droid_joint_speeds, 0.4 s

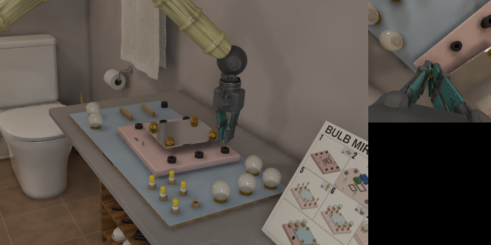R joints 128 5 -25 84 22 -48 125, 816 -483 94, 0 0 -100, -34 94 0, 7. Torso joints 567. Camera -125 -1363 652, 61 70 -38, 76 -65 4

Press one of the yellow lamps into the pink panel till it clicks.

[-0.02, 0.00, 0.01, -0.01, 0.01, 0.01, 0.00, 1.00, 0.000]
